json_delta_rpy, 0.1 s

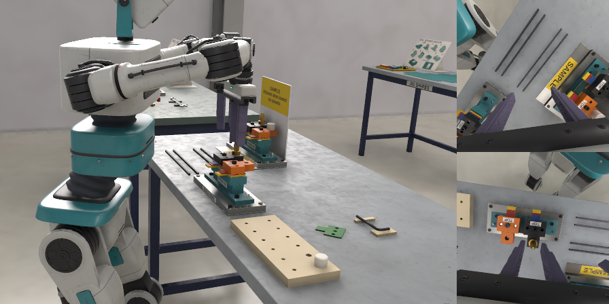R 378 65 154, 0 0 -100, -44 90 0, 38. L 330 281 152, 0 0 -100, 30 95 0, 87. Base. Camera 455 -1417 546, -6 96 -28, 100 8 5

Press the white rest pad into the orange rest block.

{"right": {"position": {"x": 8.2, "y": -17.8, "z": 12.1}, "rotation": {"roll": 0.0, "pitch": -0.1, "yaw": -1.4}, "grip": 0.34}}
